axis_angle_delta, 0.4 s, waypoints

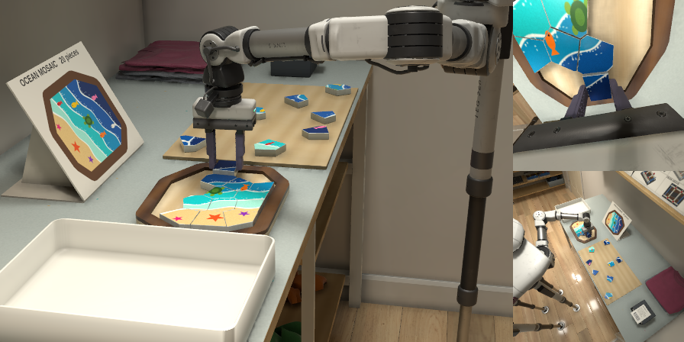R 728 32 44, 0 -1 -100, 94 -34 0, 41. Base. Camera 939 1526 626, -16 -91 -37, -98 18 -2

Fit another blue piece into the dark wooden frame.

position: 0.0 0.0 -0.8; gripper: 3.5
base: 0.0 0.0 0.0
